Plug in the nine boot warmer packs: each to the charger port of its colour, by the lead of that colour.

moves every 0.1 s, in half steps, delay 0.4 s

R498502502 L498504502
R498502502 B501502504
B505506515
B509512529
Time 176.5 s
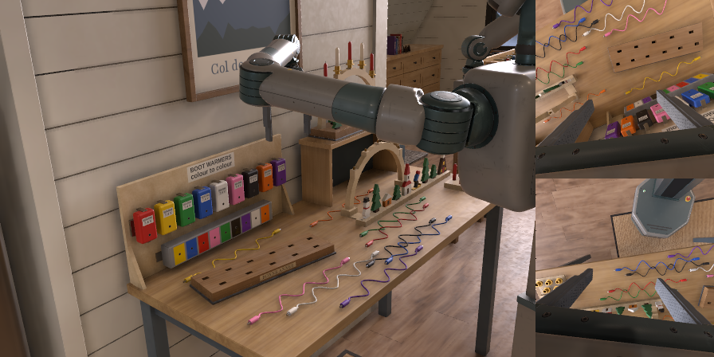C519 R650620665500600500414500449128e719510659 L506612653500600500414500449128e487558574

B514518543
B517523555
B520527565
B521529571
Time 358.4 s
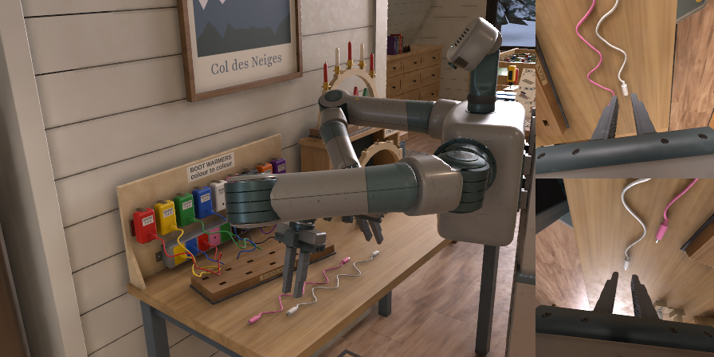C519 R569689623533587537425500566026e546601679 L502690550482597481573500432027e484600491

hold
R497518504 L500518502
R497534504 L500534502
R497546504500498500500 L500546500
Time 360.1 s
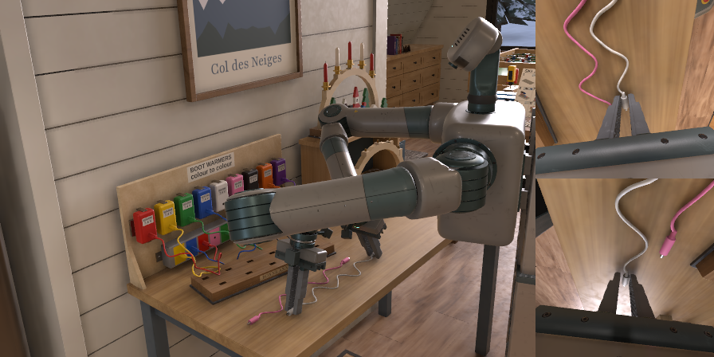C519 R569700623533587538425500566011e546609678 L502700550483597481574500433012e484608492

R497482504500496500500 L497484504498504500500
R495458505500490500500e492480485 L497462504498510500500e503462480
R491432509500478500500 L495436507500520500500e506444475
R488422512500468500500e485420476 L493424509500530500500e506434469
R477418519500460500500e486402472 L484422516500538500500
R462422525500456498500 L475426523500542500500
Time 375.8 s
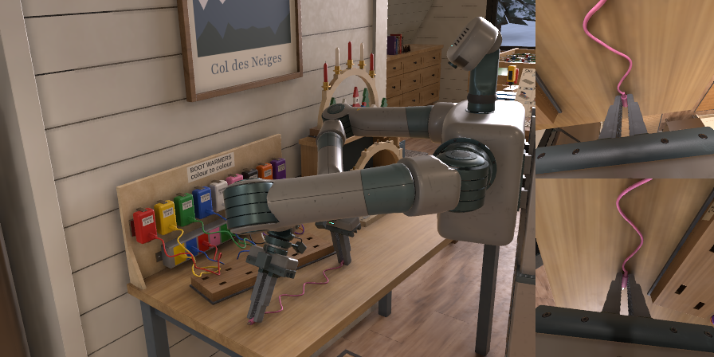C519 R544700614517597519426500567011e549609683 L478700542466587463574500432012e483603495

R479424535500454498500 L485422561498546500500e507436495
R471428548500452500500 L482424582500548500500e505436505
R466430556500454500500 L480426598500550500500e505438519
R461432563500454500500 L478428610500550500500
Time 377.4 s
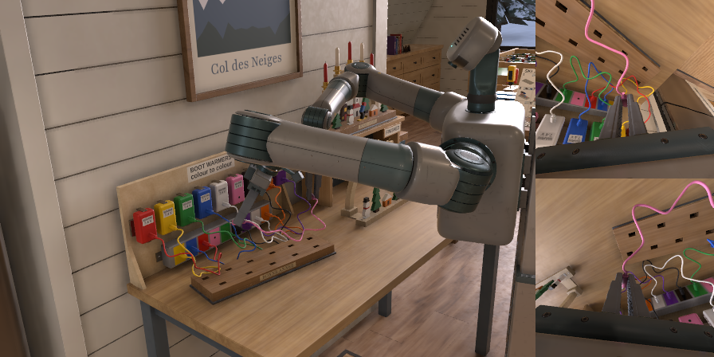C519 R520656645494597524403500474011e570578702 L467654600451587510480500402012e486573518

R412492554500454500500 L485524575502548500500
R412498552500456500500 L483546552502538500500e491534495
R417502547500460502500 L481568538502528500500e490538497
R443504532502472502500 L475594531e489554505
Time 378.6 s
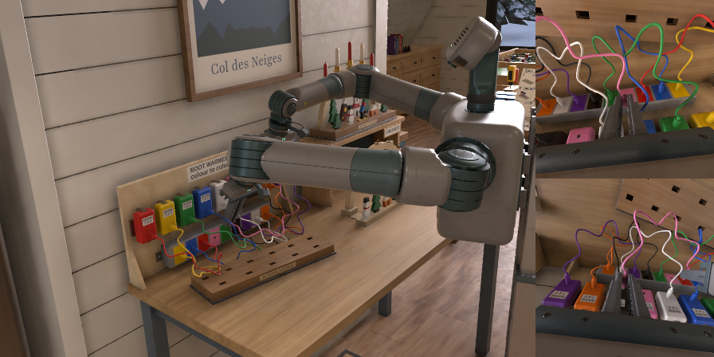C519 R490651664481596518433500426011e572582704 L455677635464587533433500426012e484596535

hold
hold
hold
L497504510
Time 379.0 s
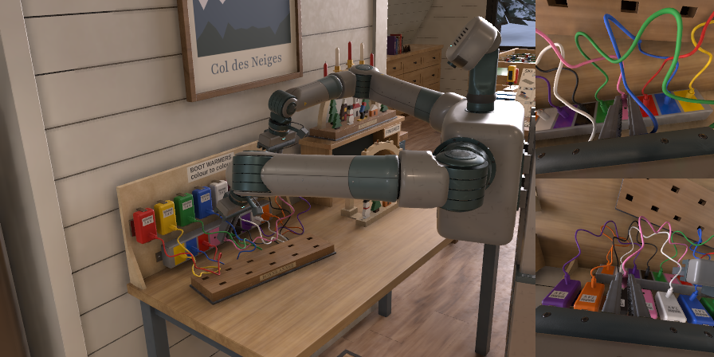C519 R490651664481597517433500426011e572582705 L451688637463587533433500426012e484603537

L494504515500500502500
L491504519
L487504518
L483504520
L479504521
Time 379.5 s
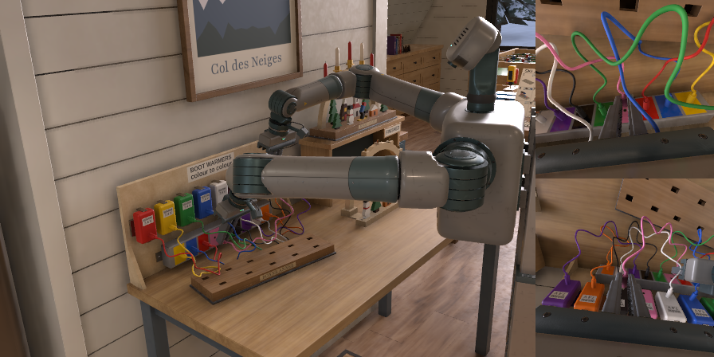C519 R490651664481597517433500426011e572582705 L450689637463587534433500426012e484603538

L475502523
L470502528
L472504524
L477504521
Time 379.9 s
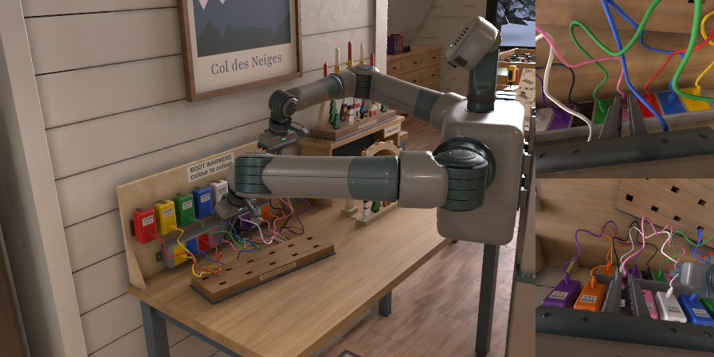C519 R490651664481597517433500426011e572582705 L448689640463587533433500426012e485604541

L489504509
L498504502
L500504500
hold
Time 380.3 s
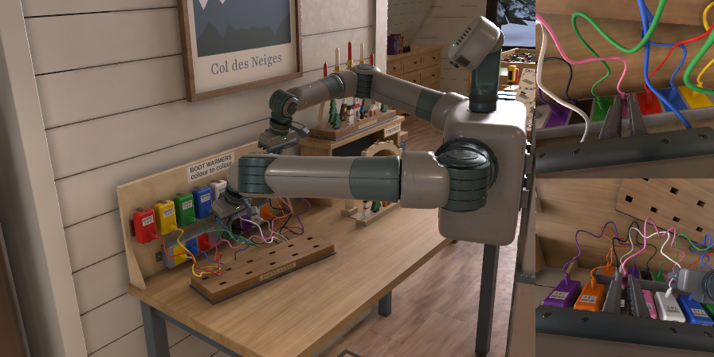C519 R491650664480597517433500426011e572582704 L447689641464587533433500426012e486605543

hold
hold
hold
L499504504500500500500
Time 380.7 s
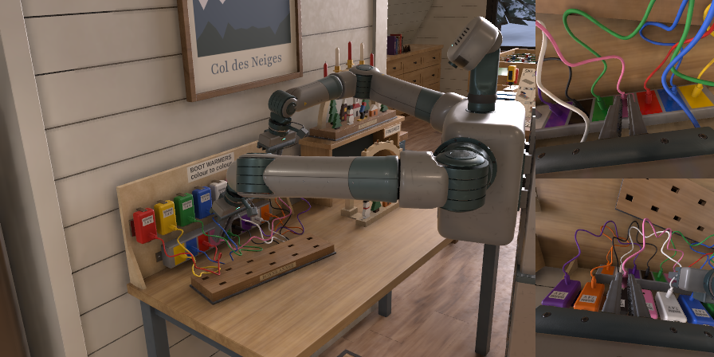C519 R490651665481597517433500426011e572582705 L447689641463587533433500426012e485604542

L499504504500500500515
hold
hold
hold
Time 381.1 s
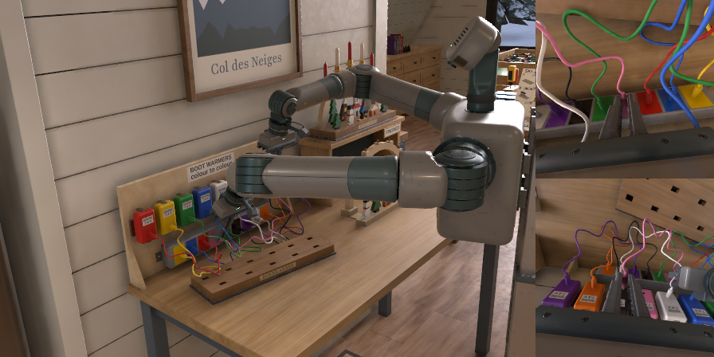C519 R490651664481597517433500426011e572582705 L447689641462586534433500426012e485604542

R496506501 L503494496
R488512496 L512474490
R481518493 L523446477
R471524488 L535422467
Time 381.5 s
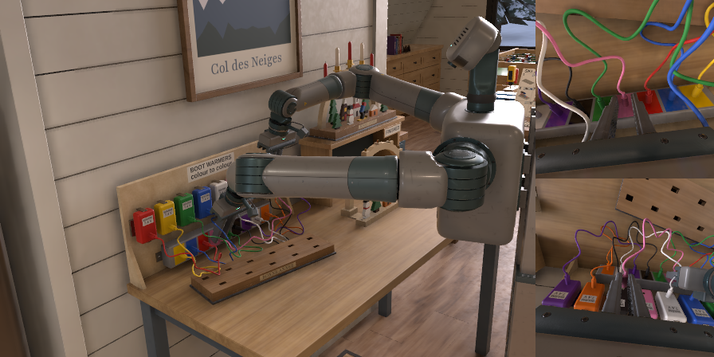C519 R490651664481597517433500426011e572582705 L447689641462586534433500426027e485604542

R464530483 L547410450e490420430
R456536480 L560412436
R451538477 L553420423
R447538474 L532426416
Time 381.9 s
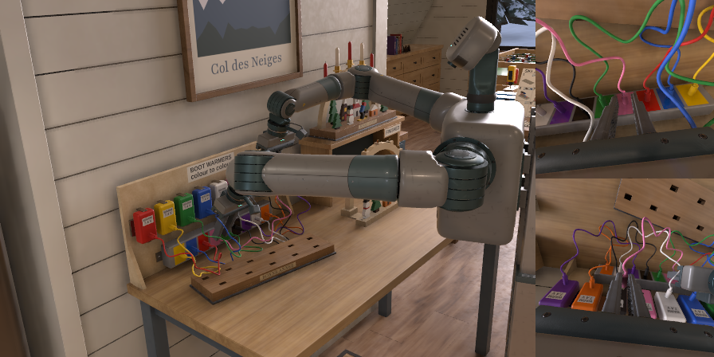C519 R488652663481597517433500426011e569583703 L450683639462586534433500426027e484598537

R448538481 L507432420
R452538497 L493440432
R462534515 L487452448
R473528522 L489464464498500498500
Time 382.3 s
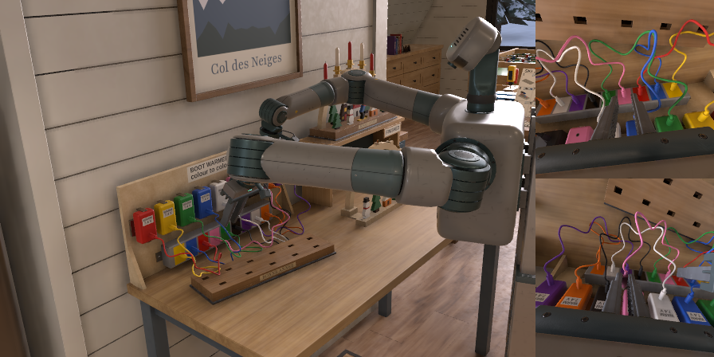C519 R481658659481597517433500426011e562587697 L459668627462586534433500426027e483586523

R481520520 L491476479
L495490489
R495508505
hold
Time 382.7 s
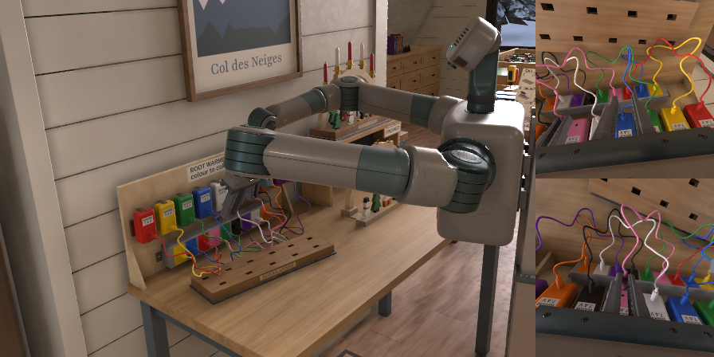C519 R473663658481597517433500426011e558590693 L458657616462586534433500426027e484580512

hold
R493502505
R487502506
R482502510
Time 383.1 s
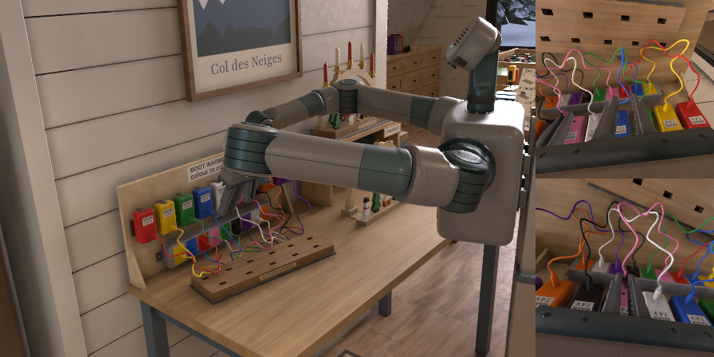C519 R472665660481597517433500426011e558591693 L458655613463586534433500426027e484579510

R482502514
R481502520
R479504523
R476504525
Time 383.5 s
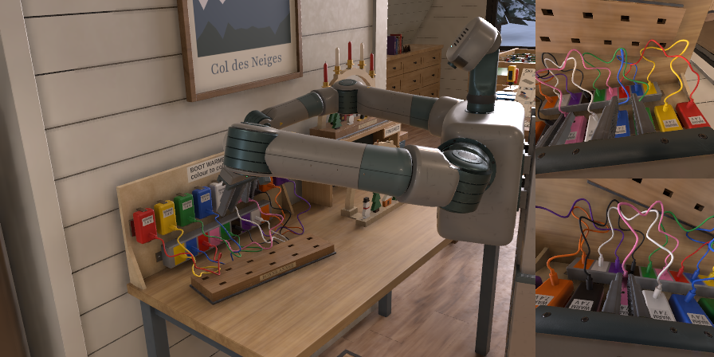C519 R470665661481597517433500426011e557591692 L458655613463586534433500426027e484579510

R472502526
R474504527502500502500
R481504520
R490504511
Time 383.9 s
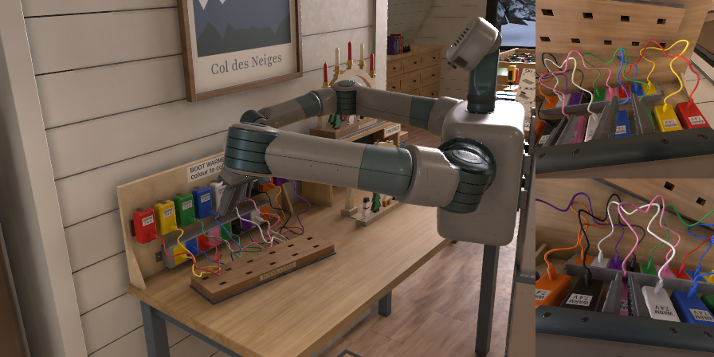C519 R468665663482597516433500426011e556592691 L458654613463586534433500426027e484579510

R497504504e500482498
R500504502
hold
R500502502
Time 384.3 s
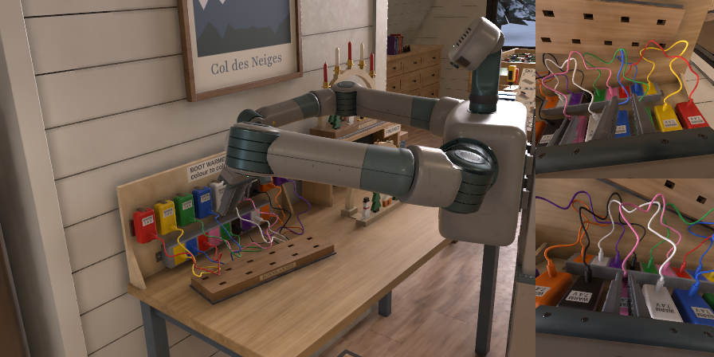C519 R467665663483597516433500426011e555593690 L458654613463586534433500426027e484579511

hold
hold
R500502502500500500515
hold
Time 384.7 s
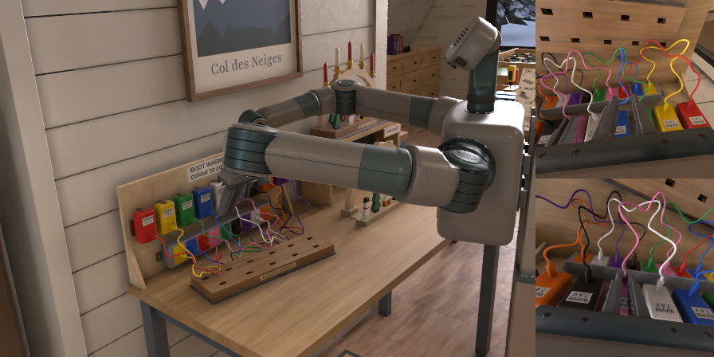C519 R467665663481597517433500426011e556591691 L457655613463587534433500426027e484579511

R500504502
hold
R500502502 L500502502
R504480499 L500496502
